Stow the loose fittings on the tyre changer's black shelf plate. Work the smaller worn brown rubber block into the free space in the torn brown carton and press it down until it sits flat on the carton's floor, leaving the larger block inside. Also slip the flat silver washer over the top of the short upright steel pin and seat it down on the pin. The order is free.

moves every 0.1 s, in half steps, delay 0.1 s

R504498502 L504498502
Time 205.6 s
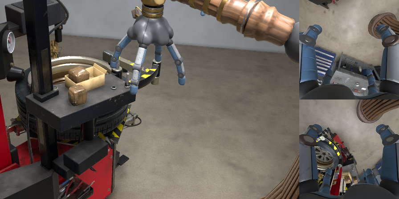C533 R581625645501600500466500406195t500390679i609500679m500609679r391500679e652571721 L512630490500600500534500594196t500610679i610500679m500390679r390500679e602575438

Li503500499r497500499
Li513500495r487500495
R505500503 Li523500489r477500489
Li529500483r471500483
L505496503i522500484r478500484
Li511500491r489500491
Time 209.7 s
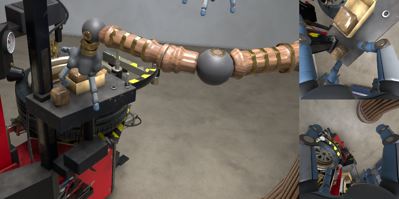C533 R581625645501600500466500406195t500390679i609500679m500609679r391500679e652570721 L449679554474590536581500559077t500548679i644500659m500452679r354500657e563618482

L502498501t500503500i503500497m500497500
L494500499496502503500i504500496
L482502496492504507500
L468506493489508513500
L458510491486510515500
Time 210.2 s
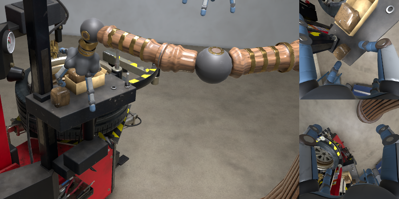C533 R581625645501600500466500406195t500390679i609500679m500609679r391500679e652570720 L446680552471590533582505557083t500551679i643500660m500449679r354500657e562617484

L455512487485510517500
L455510487485508517500
L467508491489506514500
L480502495493504510500
L493500497496502505500
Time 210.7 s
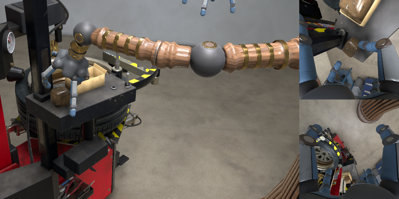C533 R581625645501600500466500406195t500390679i609500679m500609679r391500679e652570720 L433684549462589525585522548083t500551679i643500660m500449679r354500657e559618494

hold
L506496501499500502500
hold
hold
hold
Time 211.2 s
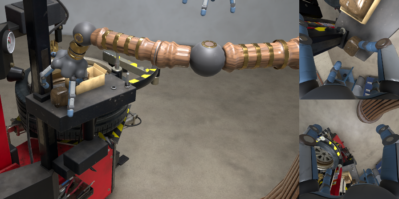C533 R581625645501600500466500406195t500390679i609500679m500609679r391500679e652570720 L432684549461589524585524548083t500551679i643500660m500449679r354500657e559618495

hold
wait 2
L504508511
L499522520500498500500
L498536521
L499544515499498502500
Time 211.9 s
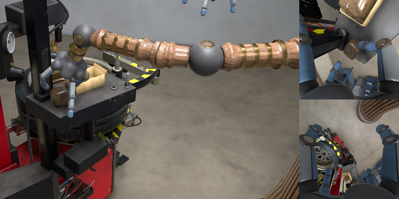C533 R581625645501600500466500406195t500390679i609500679m500609679r391500679e652570720 L431687551461589524584524548083t500551679i643500660m500449679r354500657e559619498

L503538508
L505524503
L507510499
hold
L506496501
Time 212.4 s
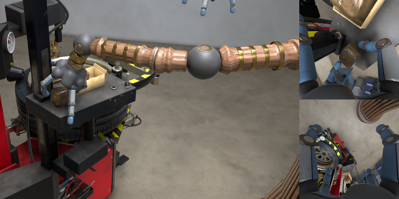C533 R581625645501600500466500406195t500390679i609500679m500609679r391500679e652570721 L431696553460589524584525549083t500551679i643500660m500449679r354500657e558624501

Lt500497500i503500497m500503500
Lt500495500m500505500
Lt500495500m500505500
Lt500495500i503500497m500505500
Lt500495500m500505500
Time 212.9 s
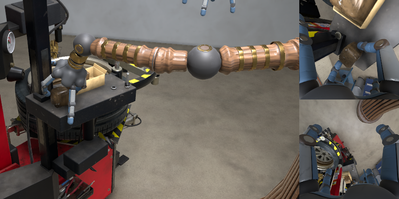C533 R581625645501600500466500406195t500390679i609500679m500609679r391500679e652570720 L431696553460589524584525549073t500546679i643500661m500453679r354500657e558624501

Lt500495500m500505500
Lt500499499m500502499
Lt500496498i503500498m500508497r503500502
Lt500492497i499500501m500513495r507500506
Lt500489496i494500505m500515494r508500506
Li492500506m500514495r508500506
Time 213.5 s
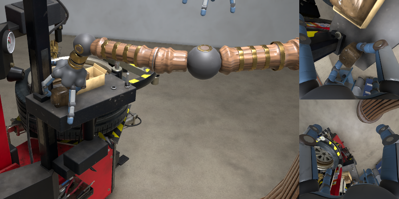C533 R581625645501600500466500406195t500390679i609500679m500609679r391500679e652570720 L431696553460589524584525549067t500543679i643500661m500457678r357500660e558624501

Li491500507r508500506
Li493500505r508500505
Li493500505r508500505
Li496500503r508500505
Li497500502r508500505
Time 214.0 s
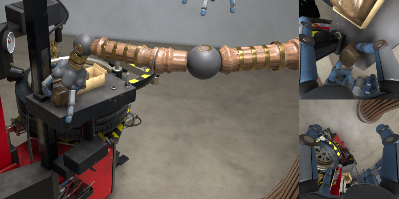C533 R581625645501600500466500406195t500390679i609500679m500609679r391500679e652570721 L431696553460589524584525549066t500543678i631500670m500458678r370500669e559624501

Li499500500r509500505
Lr509500504
L507494499r507500503
hold
hold
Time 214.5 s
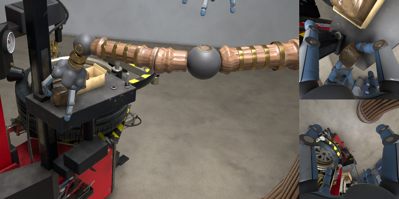C533 R581625645501600500466500406195t500390679i609500679m500609679r391500679e652570720 L431695553460589524584525549066t500543678i623500675m500458678r383500676e559624501

hold
L506490501
L506482501500498500500
L511472501500494500500
L519468502500490500500
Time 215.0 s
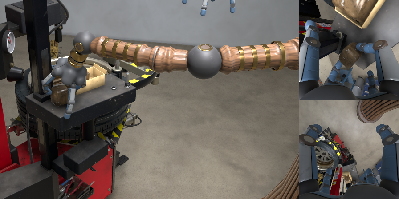C533 R581625645501600500466500406195t500390679i609500679m500609679r391500679e652570720 L431693553460589523583524550066t500543678i623500675m500458678r384500676e559623500

L529472505500484500500
L540480508500476500500
L550492511500470500500
L556500514500466500500
L554502517501466498500
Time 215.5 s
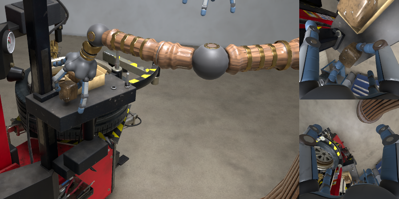C533 R581625645501600500466500406195t500390679i609500679m500609679r391500679e652570721 L440689554455588514570525567066t500543678i623500675m500458678r384500676e561617490

L549504517501468498500
L540506515500474500500
L532512511500480500500
L522516509501486498500
L515518505501490498500
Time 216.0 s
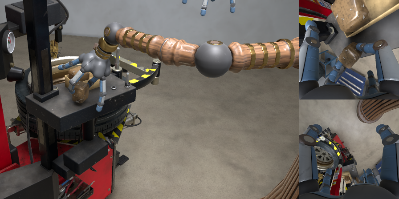C533 R581625645501600500466500406195t500390679i609500679m500609679r391500679e652570720 L451692557453588503551524582066t500543678i623500675m500458678r384500676e562613486

L510516503
L505510503
L504504502
hold
hold
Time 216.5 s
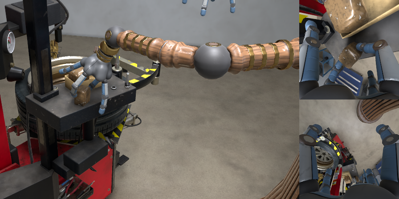C533 R581625645501600500466500406195t500390679i609500679m500609679r391500679e652570720 L452696558454589501549524584066t500543678i623500675m500458678r384500676e561615487

hold
L504496500500498500500
Lt500492497i505500497m499510497
Lt500497499i502500499m500503499
Lt500501500i501500500m500499500
Lt500502500i499500500
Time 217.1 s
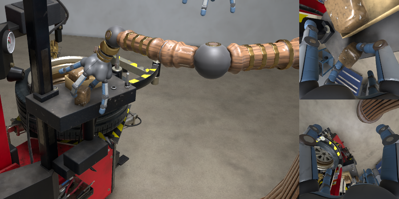C533 R581625645501600500466500406195t500390679i609500679m500609679r391500679e652570720 L452695558454589501548524585067t500543678i624500674m500456678r384500676e561615487

Lt500502500m500499500
Lt500502500i497500502m500498500
Lt500504500i501500500m500496500r495500498
Li507500496m500496500r490500495
Li511500493m500497500r484500491
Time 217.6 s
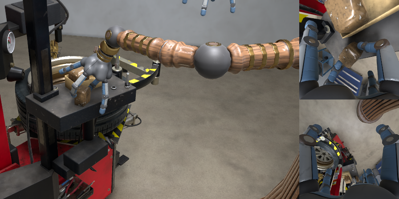C533 R581625645501600500466500406195t500390679i609500679m500609679r391500679e652570720 L452695558454589501548524584076t500548678i623500675m500453678r381500675e561615487

Lt500501500i515500489m500498500r483500490
Lt500501500i509500493r486500490
Li512500490m500499500r488500491
Lr491500493
Li511500491
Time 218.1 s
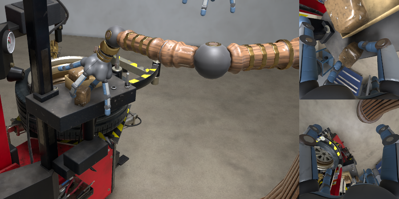C533 R581625645501600500466500406195t500390679i609500679m500609679r391500679e652570720 L452695558454589501548524584080t500550679i635500666m500450679r359500661e561615487

Lr497500498
Li507500494
hold
Li505500496
L502498501i502500498
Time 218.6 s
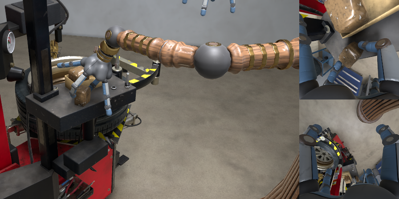C533 R581625645501600500466500406195t500390679i609500679m500609679r391500679e652570720 L452695558454589501548524584080t500550679i644500659m500450679r355500658e561615487

Lr499500499
hold
hold
L504496500503500499500r498500498
L503496499506500496500
L504496497508498493500
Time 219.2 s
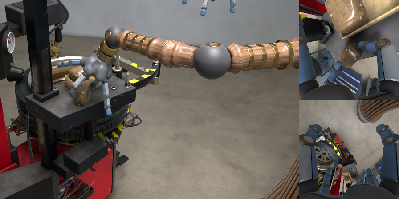C533 R581625645501600500466500406195t500390679i609500679m500609679r391500679e652570720 L452695558455589502548522585080t500550679i646500658m500450679r356500659e561615487

L504496497508498493500
L501496498507498495500
L503496499507498495500
L504496500508498493500
L504498497508498493500
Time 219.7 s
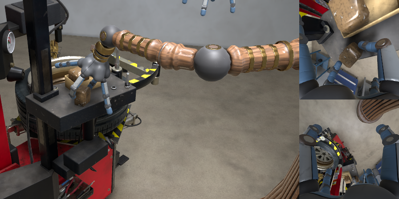C533 R581625645501600500466500406195t500390679i609500679m500609679r391500679e652570720 L452695558461592508548513587080t500550679i646500658m500450679r356500659e562617487

L504498497509500495500
L504496497509498495500
L504494497507498495500
L503494499506500496500
L504492502506500496500
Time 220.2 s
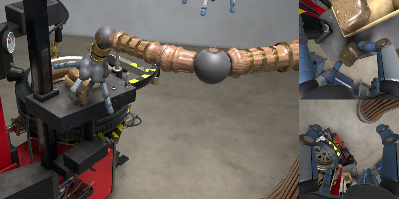C533 R581625645501600500466500406195t500390679i609500679m500609679r391500679e652570721 L452695557466593515547503588080t500550679i646500658m500450679r356500659e562619486

L503490499504498497500
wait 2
Lt500498500m500502500r498500498
Lt500496500m500504500
Lt500496500m500504500
L504496502t500496500m500504500
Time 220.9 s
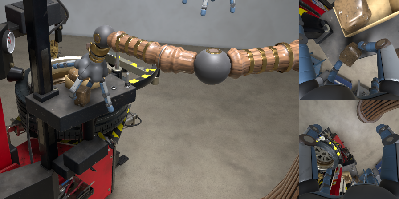C533 R581625645501600500466500406195t500390679i609500679m500609679r391500679e652570720 L452694557467593517546500589077t500548679i646500658m500452679r356500660e562619486

Lt500496500m500504500
Lt500496500m500504500
Lt500496500m500504500
Lt500499500m500501500
Lt500496498i498500502m500506498r499500499
L504498500t500492497i493500506m500511496r502500502
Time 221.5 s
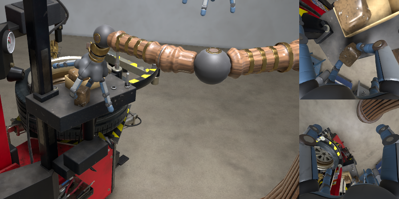C533 R581625645501600500466500406195t500390679i609500679m500609679r391500679e652570720 L452694557467593517546500589067t500543679i646500658m500457679r357500660e562619486

Lt500490496m500515494r506500505
Li492500506m500514495r508500507
Li492500506m500514495r508500506
Lt500491497i492500506r507500505
Li492500505r506500504
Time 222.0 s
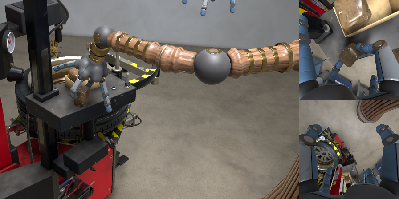C533 R581625645501600500466500406195t500390679i609500679m500609679r391500679e652570720 L452694557467593517546500589063t500541678i636500666m500458678r366500667e562619486

Li492500505r505500503
L504490502i492500505r504500502
L504482502i492500505r504500502
L504470500i494500503r505500503
L504460500i497500501r506500503
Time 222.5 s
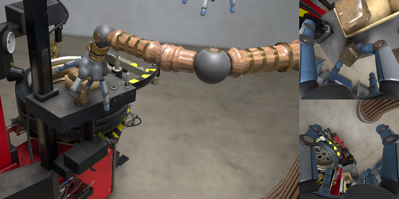C533 R581625645501600500466500406195t500390679i609500679m500609679r391500679e652570720 L452692557467593517546500589063t500541678i624500674m500458678r374500672e562618486

L505438503500498500500
L509420509501496498500i497500501
L519414525501488498500i496500502r503500501
L529424541500478500500
L536448549499470502500i497500501r504500501
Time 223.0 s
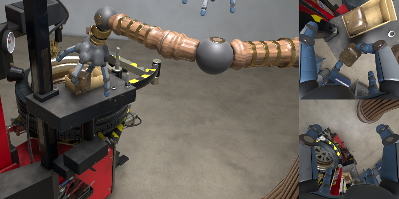C533 R581625645501600500466500406195t500390679i609500679m500609679r391500679e652570720 L453675559467593516542500591063t500541678i618500676m500458678r381500676e562608485

L537476551500466500500
L532492553498464499500
L528496553498464499500e485500559
L520498550500466500500e486500560
L514500549500466500500e486498571
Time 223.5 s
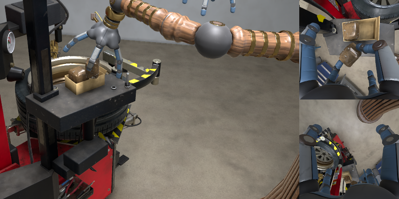C533 R581625645501600500466500406195t500390679i609500679m500609679r391500679e652570720 L462668573463593504511500599063t500541678i615500677m500458678r385500677e560601494

L506496547500464500500
L499496548500464500500
L493496546500464500500
L490498544499464502500
L489498541499464502500
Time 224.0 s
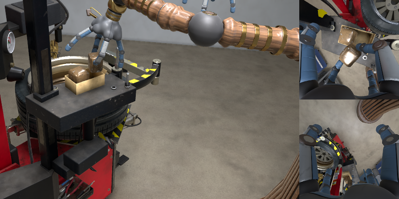C533 R581625645501600500466500406195t500390679i609500679m500609679r391500679e652570720 L462669586465593492476500597063t500541678i615500677m500458678r385500677e557600513

L490500539499466502500
L490506535499468502500
L492518530499470502500
L498528519499480502500
L501532507499490502500
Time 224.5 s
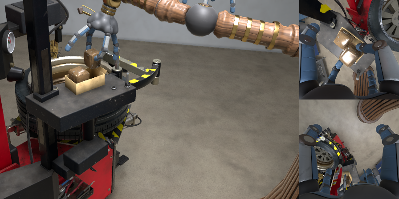C533 R581625646501600500466500406195t500390679i609500679m500609679r391500679e652570720 L458671596470593480446500584063t500541678i615500677m500458678r385500677e558603540

L504518497
L504504495500500500500
hold
hold
L505498498
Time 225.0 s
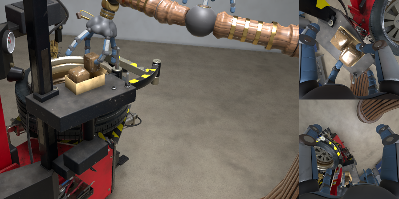C533 R581625645501600500466500406195t500390679i609500679m500609679r391500679e652570721 L457676597470593478442500581063t500541678i615500677m500458678r385500677e559606544

hold
L506498496
hold
hold
L506498496
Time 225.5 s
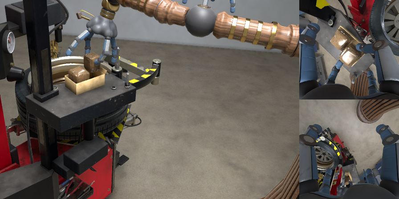C533 R581625646501600500466500406195t500390679i609500679m500609679r391500679e652570721 L457676597470593478442500581063t500541678i615500677m500458678r385500677e559606544

hold
L505498498
L504506500502498501500
L504518500
L505526498500498500500
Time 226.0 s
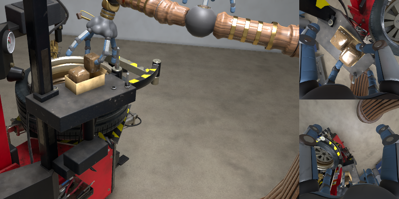C533 R581625646501600500466500406195t500390679i609500679m500609679r391500679e652570721 L457676597470593479441500581063t500541678i615500677m500458678r385500677e559607544

L505530498
L504530495
L504532495
L504530495
L506526496
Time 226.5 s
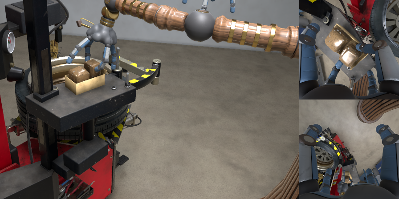C533 R581625646501600500466500406195t500390679i609500679m500609679r391500679e652570721 L457685597471593478441500580063t500541678i615500677m500458678r385500677e559611545

L506518496
L505512498
L504506497
hold
hold
